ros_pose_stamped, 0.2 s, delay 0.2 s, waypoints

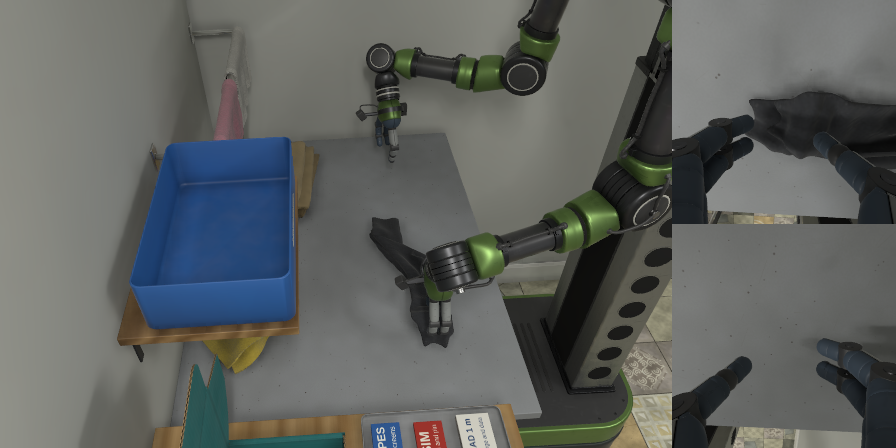R 433 -300 91, 0 0 -100, 17 -99 0, 60, tips 0 -39 145, 12 38 147, -12 37 146. L 396 233 53, 0 0 -100, 0 -100 0, 55, tips 0 36 146, 12 -36 147, -12 -36 146. Base. Camera 600 955 1001, -1 -73 -68, -100 4 -3
right_pose: {position: {x: 0.4334, y: -0.2997, z: 0.0914}, orientation: {x: -0.996, y: -0.086, z: 0.000, w: 0.000}}
right_gripper: {position: 0.0595}
right_thumb: {thumb_x: 0.0000, thumb_y: -0.0388, thumb_z: 0.1452}
right_index: {index_x: 0.0115, index_y: 0.0383, index_z: 0.1468}
right_middle: {middle_x: -0.0115, middle_y: 0.0375, middle_z: 0.1463}
left_pose: {position: {x: 0.3961, y: 0.2328, z: 0.0529}, orientation: {x: 1.000, y: 0.001, z: 0.000, w: 0.001}}
left_gripper: {position: 0.0550}
left_thumb: {thumb_x: 0.0000, thumb_y: 0.0364, thumb_z: 0.1458}
left_index: {index_x: 0.0115, index_y: -0.0356, index_z: 0.1465}
left_middle: {middle_x: -0.0115, middle_y: -0.0357, middle_z: 0.1463}
base: {forward: 0.0000, left: 0.0000, turn_left: 0.000}

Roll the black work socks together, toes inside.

right_pose: {position: {x: 0.4334, y: -0.2995, z: 0.0915}, orientation: {x: -0.997, y: -0.083, z: -0.002, w: 0.000}}
right_gripper: {position: 0.0599}
right_thumb: {thumb_x: 0.0000, thumb_y: -0.0390, thumb_z: 0.1451}
right_index: {index_x: 0.0115, index_y: 0.0383, index_z: 0.1461}
right_middle: {middle_x: -0.0115, middle_y: 0.0378, middle_z: 0.1463}
left_pose: {position: {x: 0.3957, y: 0.1981, z: 0.0522}, orientation: {x: 1.000, y: 0.001, z: 0.001, w: 0.003}}
left_gripper: {position: 0.0551}
left_index: {index_x: 0.0115, index_y: -0.0347, index_z: 0.1466}
left_middle: {middle_x: -0.0115, middle_y: -0.0356, middle_z: 0.1464}
base: {forward: 0.0008, left: 0.0285, turn_left: 0.000}
